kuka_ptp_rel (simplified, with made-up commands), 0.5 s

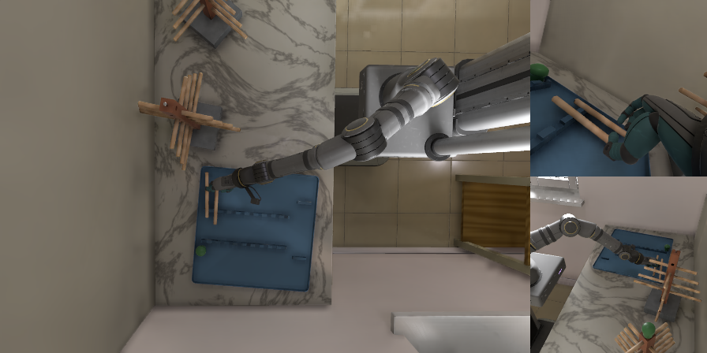R joints -41 68 -19 68 28 -10 20, 652 313 43, 29 33 -90, 95 -5 29, 10, tips 15 24 91, 14 55 92, 5 36 62. Torso joints 569. Base. Camera 516 226 1106, -3 3 -100, -100 -1 3

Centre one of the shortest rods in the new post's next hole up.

PTP_REL {A1 0.30, A2 -0.07, A3 0.31, A4 0.12, A5 -0.25, A6 -0.16, A7 -0.09}
GRIP(9.9)
